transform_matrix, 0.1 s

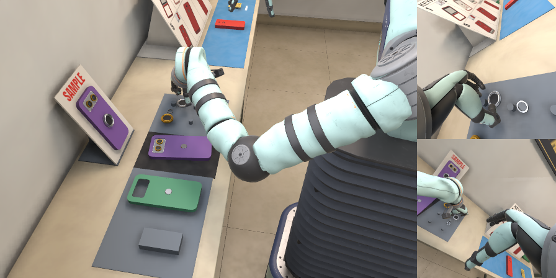R 407 -35 272, 0 0 -100, 100 0 0, 81, tips 13 -10 103, 18 89 104, 3 89 105. L 568 48 18, 0 -1 -100, -77 64 0, 25, tips 13 -14 91, 13 -65 91, 6 -37 62. Camera 209 797 660, 25 -67 -70, -94 -35 0
right matrix: -0.001 1.000 0.001 0.407 1.000 0.001 0.000 -0.035 0.000 0.001 -1.000 0.272; gripper: 0.081; thumb: 0.013 -0.010 0.103; index: 0.018 0.089 0.104; middle: 0.003 0.089 0.105
left matrix: -0.641 -0.768 -0.005 0.568 -0.768 0.641 -0.010 0.048 0.011 -0.002 -1.000 0.018; gripper: 0.025; thumb: 0.013 -0.014 0.091; index: 0.013 -0.065 0.091; middle: 0.006 -0.037 0.062

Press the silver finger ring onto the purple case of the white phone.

right matrix: -0.001 1.000 0.001 0.407 1.000 0.001 -0.001 -0.035 -0.001 0.001 -1.000 0.272
left matrix: -0.640 -0.768 -0.005 0.568 -0.768 0.640 -0.009 0.048 0.010 -0.002 -1.000 0.018
